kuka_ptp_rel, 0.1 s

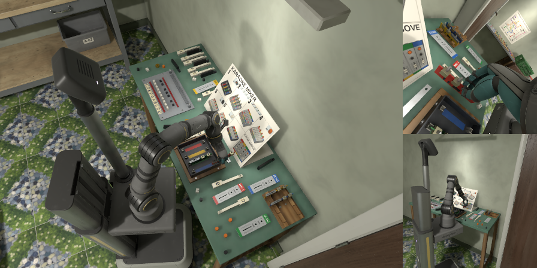R joints -40 17 5 105 -34 76 126, 390 185 120, -1 4 -100, 38 -92 -4, 5, tips 12 31 104, 20 48 105, 5 48 105. Torso joints 503. Base. Camera 260 -355 1247, 4 51 -86, 100 -5 1

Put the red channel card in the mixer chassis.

PTP_REL {A1 -2.26, A2 0.32, A3 1.49, A4 -0.41, A5 1.04, A6 1.74, A7 2.93}
GRIP(0.0)
